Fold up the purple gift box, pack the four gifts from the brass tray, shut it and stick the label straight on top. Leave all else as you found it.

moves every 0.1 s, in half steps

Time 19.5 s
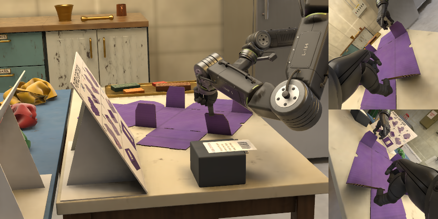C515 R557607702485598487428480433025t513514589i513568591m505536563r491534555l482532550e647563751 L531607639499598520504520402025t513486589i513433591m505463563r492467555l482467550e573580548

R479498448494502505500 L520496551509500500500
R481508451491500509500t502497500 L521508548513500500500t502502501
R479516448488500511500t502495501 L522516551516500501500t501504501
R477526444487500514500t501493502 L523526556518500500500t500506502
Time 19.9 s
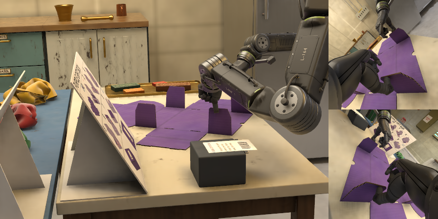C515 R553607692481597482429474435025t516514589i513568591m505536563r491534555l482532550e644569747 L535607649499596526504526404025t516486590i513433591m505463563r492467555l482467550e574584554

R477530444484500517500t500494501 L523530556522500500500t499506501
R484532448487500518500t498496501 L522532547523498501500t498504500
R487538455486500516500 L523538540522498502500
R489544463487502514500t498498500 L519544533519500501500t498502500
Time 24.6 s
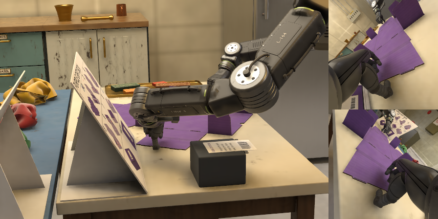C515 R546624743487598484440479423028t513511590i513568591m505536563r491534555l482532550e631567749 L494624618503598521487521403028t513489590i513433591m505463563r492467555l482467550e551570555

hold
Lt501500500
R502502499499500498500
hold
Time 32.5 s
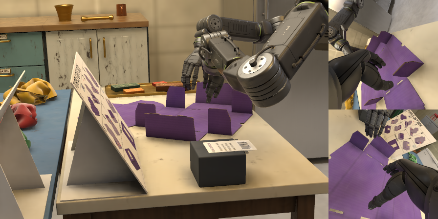C515 R525597689500600500446500416081t512489603i518589604m503589605r489590602l477585587e603562742 L535596640471595514464502407041t513486605i517434606m503431605r489432602l477430592e555563544

R460542419 L550500487497508511500t500495500i500505500m500505500r500505500l500505500
R472530442 L522500495t500497500i500503500m500505500r500505500l500505500
Li500503500m500501500
L504500500t501488498i500508499m500504499
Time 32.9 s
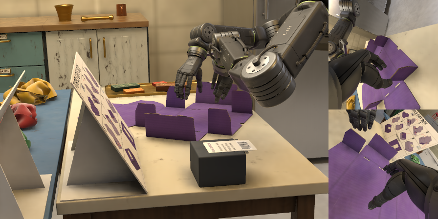C515 R520602680500600500446500416081t512489603i518589604m503589605r489590602l477586587e596565734 L538596639468594513462500408032t513483605i517439606m504437605r489438602l476436592e557563541

R502500499 Lt500498500i500502500m500501500
R503500501500500500500l499502499 Lt500502500i500498500m500502500
hold
hold
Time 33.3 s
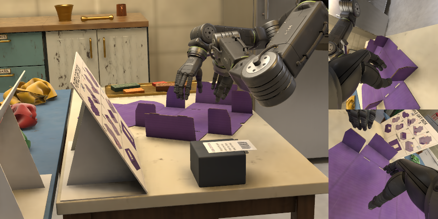C515 R520602680500600500446500416081t512489603i518589604m503589605r489590602l476587586e596565734 L539596639468594513462500408030t513482604i517439605m504439605r489438602l476436592e557563541

R501542502 L503518501505500509500t500499500i500502500r500502500l500503500
R501580502 L503536501508500519500t500493499i500505499m500501499
R503594501 L503550501511500526500t500499500i500501500m500501500r500502500
R503576501 L500554500510500528500t500495499i500502500m500502500r500506500l500506500
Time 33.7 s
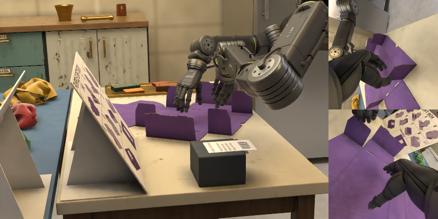C515 R520614680500600500446500416081t512489603i518589604m503589605r489590602l476588586e597568731 L538602640459590517462500408025t513479604i517442605m504440605r489441602l476439592e560564540

R504554500 L500548500509500527500t500500501r500502500l500503500
R503540501 L500540500509500522500t500497500i500504500m500505500r500505500l501505500
R503526501 L501524502i500505500r500505500l501505500
R501516502 Lt500496500m500505500l500505500
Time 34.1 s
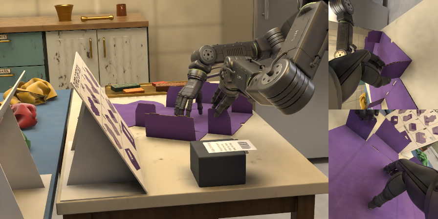C515 R520621680500600500446500416081t512489603i518589604m503589605r489590602l476588586e598571729 L537608640449583521462500408018t513476604i517446605m504445605r489447602l477446592e565566538

R502508499 Li500505500m500505500r500505500l500505500
R502508499 Lt500497500i500505500m500505500r500505500l500505500
R502510499 Lt500496500i500505500m500505500r500505500l500505500
R503512501 Lt500496500i500505500m500505500r500505500l500505500
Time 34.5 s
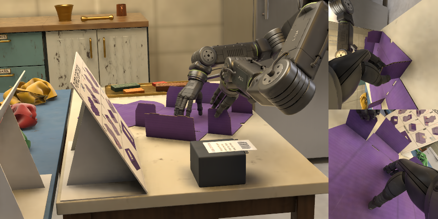C515 R520621680499600499446499416081t512489603i518589604m503589604r489590602l476588586e599572729 L538608640449583521462500408008t513472604i517452605m504450605r489453602l477452592e566566538

R503514501m500501501 Lt500496500i500505500m500505500r500505500l500505500
R503516501 Lt499496500i500505500m500505500r500505500
R503518501 Lt499496500i500505500m500505500
R502520499 Lt500499500i500502500m500500499r500504500l500503500
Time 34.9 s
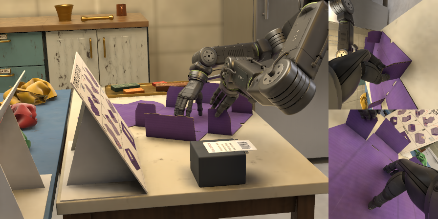C515 R520622680498600499446498416081t512489603i518589604m504589604r489590602l476588586e599572729 L538608640449583521462500408001t513470605i518456606m504456605r489457603l477456592e566566538

Rt501501501 Lt501493497i500504498m500500499r501502499
Rm499501502 Lt501487495i499506497m500501498r501503499
Lt502484494i499506497m500502499r501503499
R503520501503500494500 Lm500502499r500502499
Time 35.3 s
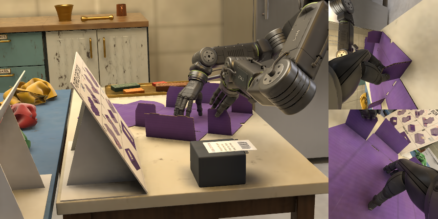C515 R520622680497600498446497416081t513488603i518589604m504589604r489590602l476588586e599572729 L538608640449583521462500408000t513469604i517458605m504457604r490458603l476458592e566567538

Rm499503503 Lt501483494i500506497m500503499r500503499l500502500
Rt500502501 Lm500502500
hold
hold
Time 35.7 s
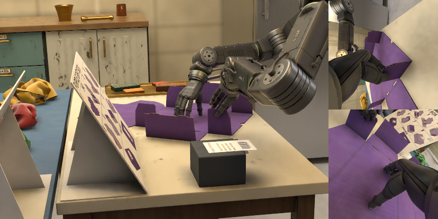C515 R520621680497600497446496416081t513489603i518589604m504589606r489590602l476588586e599572729 L538608640449583521462500408000t513469605i517459605m503457604r489458603l476460592e566567538

Rt501502501
Rm498503501 L497500499
L496502500
hold
Rm498504500
R502522499
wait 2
L484498504493500488500
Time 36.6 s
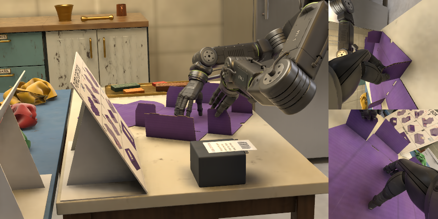C515 R520622680498600498446497416081t512489603i518589604m503589605r489590602l476588586e599572729 L538608640449583521462500408000t513469605i518459605m503457604r489458603l476460592e566567538

L473494509488500473500t502484494i499505498m500502499r501504498
L464490512484500461500
Rm499504501 L458490515482500457500
L456492516482500457500
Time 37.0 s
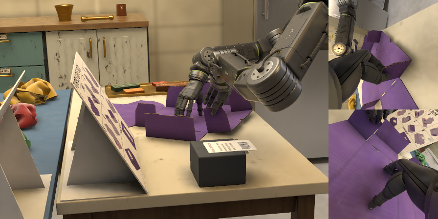C515 R520622680498600498446497416081t512489603i518589604m503590605r489590602l476588586e599572729 L534607641465592514462500408000t513469605i517459605m503458604r489459602l476460592e558566543

L457496518482500457500
L456500519482500457500
L456504519482500457500
L456508519484500456500e453498565
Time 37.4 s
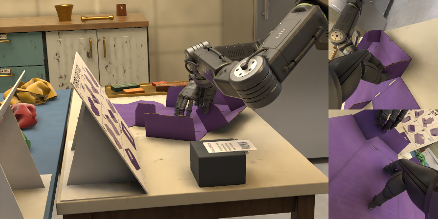C515 R520622680497600498446497416081t512490603i518589604m503590605r489590602l476588586e599572729 L528606644489599504462500408000t513469605i517459605m503458604r489459603l476460592e549567554

Rt502502501 L457512518485500458500t500484494i500505498m500502499r501503499e452488564
L456516516487500466500e453482556
L456520516490500476500e458480549
L458528515493500486500e467482540
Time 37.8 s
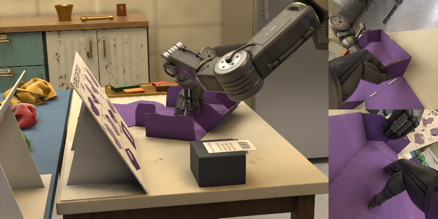C515 R520622680498600498446497416081t512490603i518589604m503590605r489590602l476588586e599572729 L522607646510599496461500408000t513469604i517459605m503458604r489459603l476460592e541564563

Rm499504501 L460534514e475484534
L464540512e484492529
L469540510t499485494m501503498
Rt502501500 L479532507
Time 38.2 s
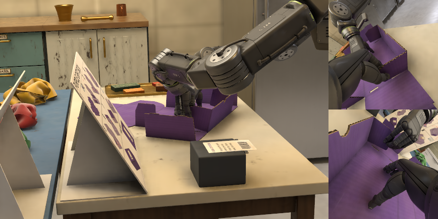C515 R520622680498600498446497416081t513490603i518589604m504590605r489590602l476588586e599572729 L516613649513599494461500408000t513469604i517459605m503458604r490461602l476460592e538562569

Rm499504500
hold
hold
hold
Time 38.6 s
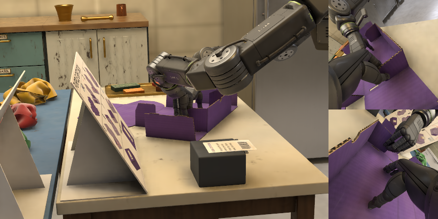C515 R520622680498600498446497416081t513489603i518589604m504590605r489590602l476588586e599572729 L515615649513599494461500408000t513469604i517458605m504458604r490462602l476460592e538563570

Rt501502501
hold
L499500498
Rm498504502
Rt501503501
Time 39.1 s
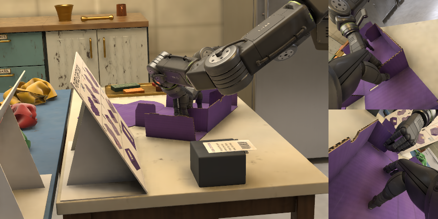C515 R520622680498600498446497416081t513489603i518589604m504590605r489590602l476588586e599572729 L515614649513599494462500408000t513469604i517458605m504458604r490462602l476460592e538563570

hold
Rm498504501
L497504499t499489497i500503499
Lt500497499i500501500m500501500
Lt500501500i500499500m500499500r500499500l500499500
Rm498504500 Lt500501500m500498500r500498500l500498500
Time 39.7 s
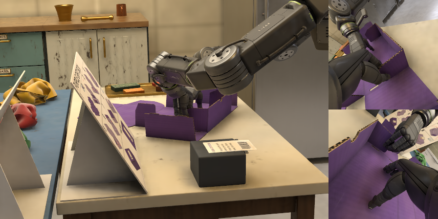C515 R520621680498600497446497416081t513490603i518589604m504590606r489590602l476588586e599572729 L515614649513599494461500408001t513471605i517458605m504457604r490461602l476460592e538563570

Lt500502500i500498501m500498500r500497500l500497500
Rt501503501 Lt500502499i500496501m500497500r500497500l500497500
Lt499505499i500492500m500493500r500491500l500492500
Lt499510500i500483500m500488501r500487501l500484500
